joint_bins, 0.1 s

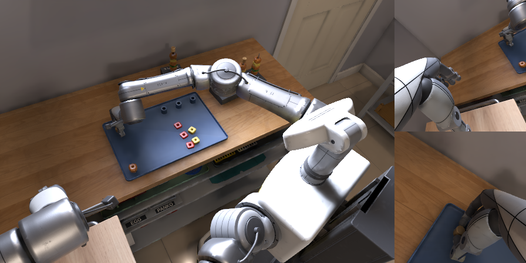R joints 99 6 -89 49 -111 66 -93, 717 193 11, 3 13 -99, 97 -23 0, 8, tips 17 33 122, 18 68 124, 7 47 80, -11 43 71. L joints 124 128 -86 109 -75 90 -172, 359 505 324, 0 0 -100, -100 0 0, 104, tips 9 10 133, 25 -112 135, 6 -113 135, -11 -113 131. Torso joints 557. Camera 33 485 967, 39 -45 -80, -69 -72 6

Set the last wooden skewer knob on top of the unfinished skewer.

128 128 128 128 128 128 128 4 128 130 128 129 126 128 128 128 128 128 128 128 128 128 128 128 128 128 128 255 128 128 128 128 128 128 128 128 128 128 128 128 128
